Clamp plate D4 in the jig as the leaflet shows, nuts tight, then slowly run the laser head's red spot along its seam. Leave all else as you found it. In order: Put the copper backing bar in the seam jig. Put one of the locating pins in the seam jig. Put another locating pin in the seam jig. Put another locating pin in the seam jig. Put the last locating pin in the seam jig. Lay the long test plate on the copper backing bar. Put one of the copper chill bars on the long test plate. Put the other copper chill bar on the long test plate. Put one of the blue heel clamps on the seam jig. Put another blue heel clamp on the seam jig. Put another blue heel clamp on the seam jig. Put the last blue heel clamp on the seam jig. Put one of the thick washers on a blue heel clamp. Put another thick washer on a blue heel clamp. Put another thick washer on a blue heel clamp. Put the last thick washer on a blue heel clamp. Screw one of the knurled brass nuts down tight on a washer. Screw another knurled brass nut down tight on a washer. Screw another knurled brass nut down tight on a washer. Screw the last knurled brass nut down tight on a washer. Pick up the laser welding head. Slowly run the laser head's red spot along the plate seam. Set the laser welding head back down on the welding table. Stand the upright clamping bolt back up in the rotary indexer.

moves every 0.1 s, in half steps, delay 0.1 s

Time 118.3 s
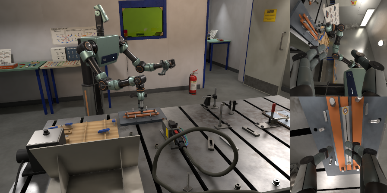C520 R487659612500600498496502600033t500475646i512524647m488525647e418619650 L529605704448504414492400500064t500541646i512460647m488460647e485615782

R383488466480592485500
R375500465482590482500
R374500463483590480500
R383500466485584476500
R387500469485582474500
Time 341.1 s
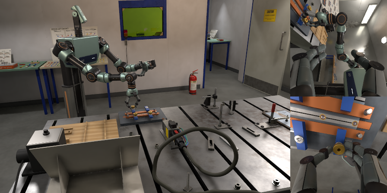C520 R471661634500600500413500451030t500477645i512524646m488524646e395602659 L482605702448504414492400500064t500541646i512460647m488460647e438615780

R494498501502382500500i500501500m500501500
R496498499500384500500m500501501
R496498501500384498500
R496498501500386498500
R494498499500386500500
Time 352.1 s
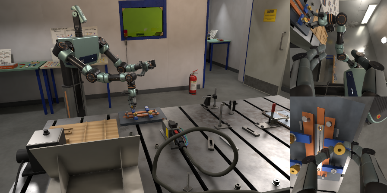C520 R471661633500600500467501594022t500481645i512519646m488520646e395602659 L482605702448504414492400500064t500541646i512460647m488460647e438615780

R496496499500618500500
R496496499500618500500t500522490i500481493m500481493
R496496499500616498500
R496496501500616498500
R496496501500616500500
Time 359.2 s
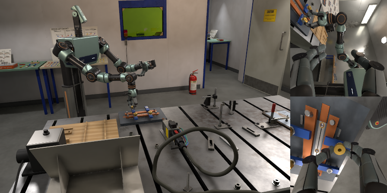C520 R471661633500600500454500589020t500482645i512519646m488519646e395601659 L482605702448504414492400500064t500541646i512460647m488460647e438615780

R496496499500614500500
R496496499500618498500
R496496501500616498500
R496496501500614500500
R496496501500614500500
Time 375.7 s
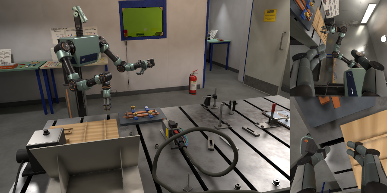C520 R424654614501600500498500400041t500470645i512529646m488529647e358620651 L480605716448504414492400500064t500541646i512460647m488460647e436615794

R401498424500454500500
R399498424500452500500
R399498424500452500500
R401498424500454500500
R397498422500452500500
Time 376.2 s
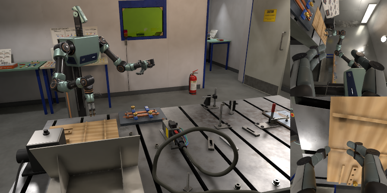C520 R398654593500600500541500409041t500470645i512529646m488529647e331612632 L480605716448504414492400500064t500541646i512460647m488460647e436615794

R399498426500452500500
R399498426500452500500
R399498424500452500500
R399498424500452500500
R401498426498454500500
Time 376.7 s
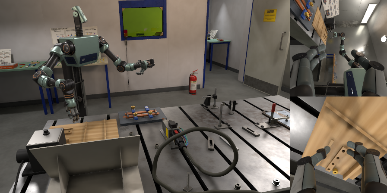C520 R371655571500600501576500435041t500470645i512529646m488529647e309594621 L480605716448504414492400500064t500541646i512460647m488460647e436615794

R399498424498452500500
R399498424500452500500
R399500426500452500500
R423518443498462500500
R452538467498476502500
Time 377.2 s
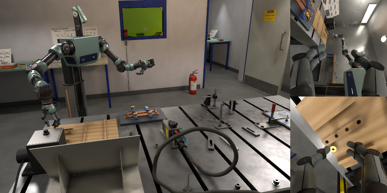C520 R345655550501600501596500473041t500470645i512529646m488529647e303582617 L480605716448504414492400500064t500541646i512460647m488460647e436615794

R479532489500488502500
hold
R499498504
hold
R499498504498500500500
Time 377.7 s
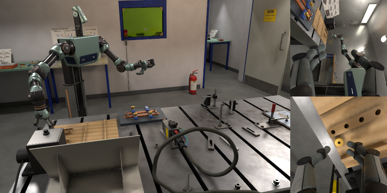C520 R339661545500600501599500485041t500470645i512529646m488529647e308586617 L480605716448504414492400500064t500541646i512460647m488460647e436615794

R500498502
R499508504
R501528506
R501544506498500500500
R499546504
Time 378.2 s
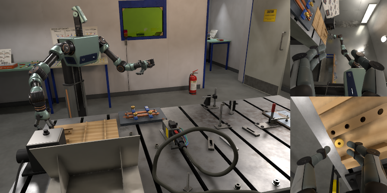C520 R339664546500600500599500484041t500470645i512529646m488529647e309588617 L480605716448504414492400500064t500541646i512460647m488460647e436615794

R497536504
hold
R500500502
hold
hold
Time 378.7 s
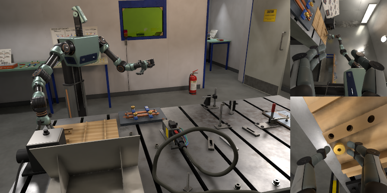C520 R339672546500600500599500485041t500470645i512529646m488529647e312592618 L480605716448504414492400500064t500541646i512460647m488460647e436615794

hold
hold
R501496506
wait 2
R499496504
hold
Rt500502500i500498500m500497500
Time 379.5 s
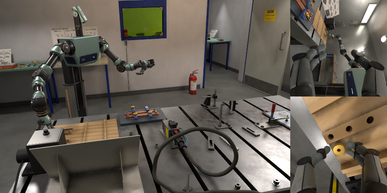C520 R339671546500600499599500485041t500470645i512529646m488529647e312592619 L480605716448504414492400500064t500541646i512460647m488460647e436615794

Rt500504500i500495500m500495500
Rm500495500
Rt500504500i500495500m500495500
Rt500504501i500495500m500495500
Rt500504501i500495500m500495500
Rt500504500i500495500m500495500
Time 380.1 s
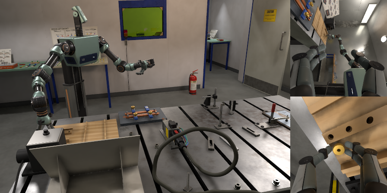C520 R339671546500600499599500485030t500475645i512523646m488522647e312592619 L480605716448504414492400500064t500541646i512460647m488460647e436615794

Rt500506500i500495500m500495500
Rt500501500i500495500m500499500
Ri500495500
Rt500507498i500496499m500494498
Rt500516494i500491496m500488496
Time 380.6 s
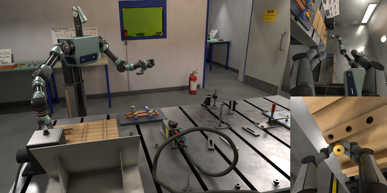C520 R339671546500600499599500485024t500477646i512517647m488520647e312592619 L480605716448504414492400500064t500541646i512460647m488460647e436615794

Rt500518493i500490496m500486495
Ri500489496
hold
hold
R500462502
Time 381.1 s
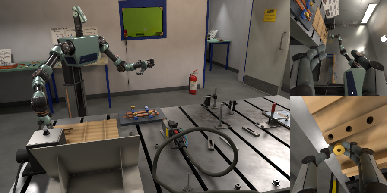C520 R339671546500600500599500485020t500480645i512517646m488518647e312592619 L480605716448504414492400500064t500541646i512460647m488460647e436615794

R498426502
R498406502t500517494i500488496m500486495
R497414506t500519493i500486495m500484495
R499446506t500521492i500485494m500482494
Rt500521491i500484493m500481493
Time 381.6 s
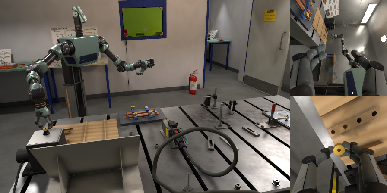C520 R339656546500600499599500485020t500480645i512517646m488518647e303581616 L480605716448504415492400500064t500541646i512460647m488460647e436615794

hold
hold
B501501500
R497494504 B507506500
B517515501
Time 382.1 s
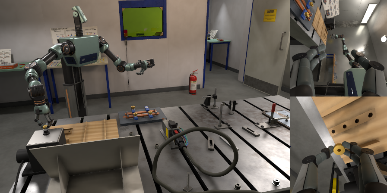C520 R340653546500600500599500485020t500481645i512516646m488518647e303580616 L480605716448504414492400500064t500541646i512460647m488460647e436615794

B529525501
B538532501
B543536501
R506496503500500502500 B541534501
B537530501
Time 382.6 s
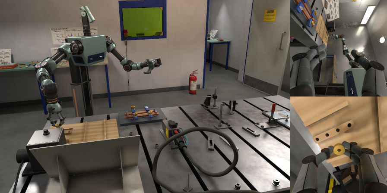C520 R360653551500600499599500485020t500481645i512516646m488518647e323579620 L500605721449504414492400500064t500541646i512460647m488460647e456615799

B526521501
B514512501
hold
hold
hold
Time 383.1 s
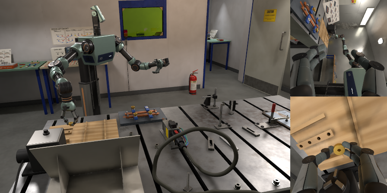C520 R377653554500600499599500485020t500481645i512516646m488518647e338579624 L516605725449504414492400500064t500541646i512460647m488460647e471615803

hold
hold
hold
hold
hold
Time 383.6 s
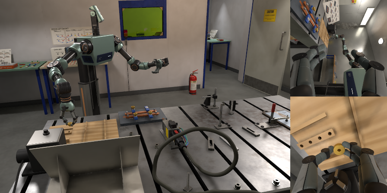C520 R376653554500600500599500485020t500481645i512516646m488518647e339580623 L515605724449504414492400500064t500541646i512460647m488460647e471615802

hold
R505496509500496500500
R542496532500476500500
R579496557500452500500
R599496574500440500500
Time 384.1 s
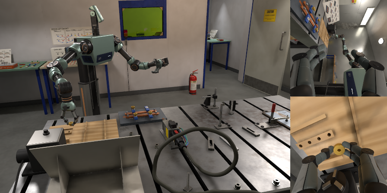C520 R379653556500600500600500493020t500481645i512516646m488518647e338580624 L515605724449504414492400500064t500541646i512460647m488460647e471615803

R605496578500436500500
R607496577500434500500
R609496579500432500500
R609498577500434500500
R611498579500434500500
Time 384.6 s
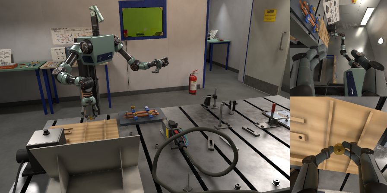C520 R407653576500600499587501549020t500481645i512516646m488518647e346593628 L515605725449504414492400500064t500541646i512460647m488460647e471615803

R607496577500436500500
R607496577502434500500
R607498577502436500500
R607498577500436500500
R607498577500434500500
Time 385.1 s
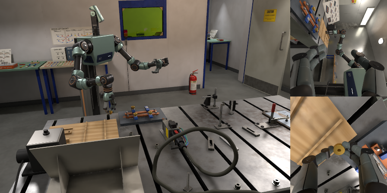C520 R433653594500600500548500588020t500481645i512516646m488518647e371611639 L515605725449504414492400500064t500541646i512460647m488460647e471615803

R607498577500434498500
R609496579500434498500
R609496579500434500500
R607498577498434500500
R605498574498434500500
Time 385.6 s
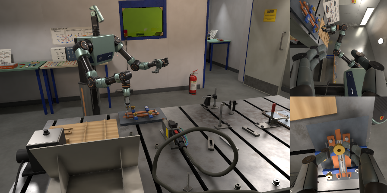C520 R463653615500600500489500599020t500481645i512516646m488518647e400615657 L515605725449504414492400500064t500541646i512460647m488460647e471615803

R607498577500434498500
R603498574500436498500
R588510564500444498500
R568520549500456500500
R535516527500476500500
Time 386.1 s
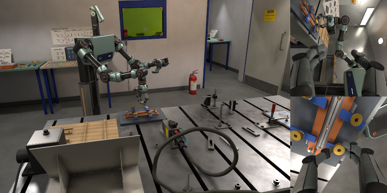C520 R493654636500600500432500573020t500481645i512516646m488518647e421606670 L515605725449504414492400500064t500541646i512460647m488460647e471615803

R509504507500492498500
hold
hold
hold
hold
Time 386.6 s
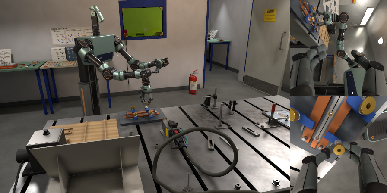C520 R498656640500600500424500565020t500481645i512516646m488518647e425603672 L515605725449504414492400500064t500541646i512460647m488460647e471615803

hold
R496498497
hold
hold
hold
